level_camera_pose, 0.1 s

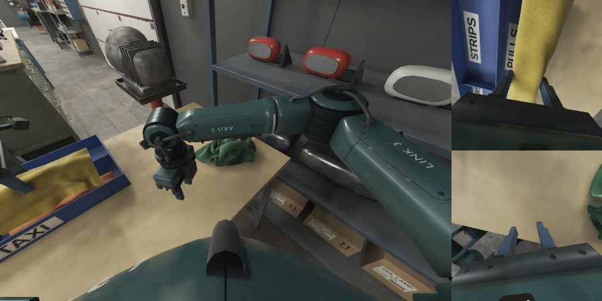R -116 395 247, 0 100 0, 27 0 96, 40. L -522 352 243, -6 100 7, 70 9 -71, 55. Base. Head 0 45. Camera 525, 0 71 71, 100 0 0
R471599312500600500527500596040 L370588311494600507570509429055 B500500500 E500500

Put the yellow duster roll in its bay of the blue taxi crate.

L364588318490599510570514430049
